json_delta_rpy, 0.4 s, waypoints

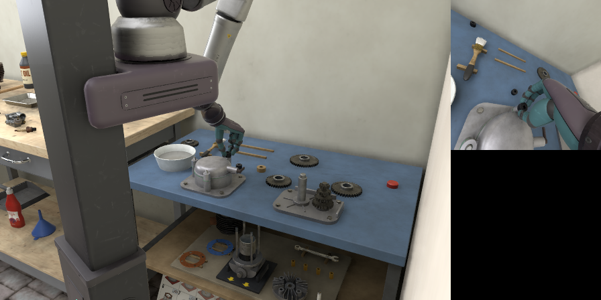R 443 237 89, 0 1 -100, 100 -1 0, 13, tips 15 32 124, 23 60 125, 5 60 125, -10 42 56, -22 42 51. Base. Camera -314 -638 572, 60 70 -38, 76 -65 -1

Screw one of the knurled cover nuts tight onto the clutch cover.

{"arm": {"position": {"x": 1.0, "y": 0.9, "z": 0.2}, "rotation": {"roll": -0.2, "pitch": 0.0, "yaw": -54.8}, "grip": 0.01, "thumb": {"thumb_x": 2.9, "thumb_y": 25.1, "thumb_z": -9.0}, "index": {"index_x": -1.4, "index_y": -12.1, "index_z": -3.9}, "middle": {"middle_x": 0.3, "middle_y": -8.8, "middle_z": -3.9}, "ring": {"ring_x": -0.9, "ring_y": 1.7, "ring_z": -0.7}, "little": {"little_x": 0.3, "little_y": 0.1, "little_z": -0.2}}, "base": {"forward": 0.1, "left": 0.1, "turn_left": 0.0}}
